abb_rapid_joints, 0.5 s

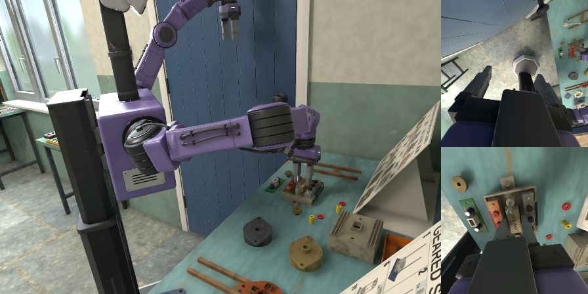R joints 108 39 63 93 -51 -88 39, 541 -189 53, 0 0 -100, 57 -82 0, 30. L joints 153 6 1 35 66 -162 68, 509 300 503, 0 0 -100, 0 -100 0, 94. Torso joints 671. Base. Camera 25 -925 543, 29 88 -37, 94 -34 -8
T_ROB_R: MoveAbsJ [107.7,39.5,62.9,92.6,-50.8,-88.2,39.3], vmax, fine, tool0;
T_ROB_R: g_MoveTo 29.6;
T_ROB_L: MoveAbsJ [153.2,5.7,1.2,35.4,65.9,-161.9,67.8], vmax, fine, tool0;
T_ROB_L: g_MoveTo 94.0;
Set_torso [671.2];
Set_base [0.0,0.0,0.0];

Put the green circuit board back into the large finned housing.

T_ROB_R: MoveAbsJ [116.1,37.5,65.2,95.5,-41.0,-96.3,46.5], vmax, fine, tool0;
T_ROB_L: MoveAbsJ [153.1,5.8,1.3,35.2,66.1,-162.1,68.0], vmax, fine, tool0;
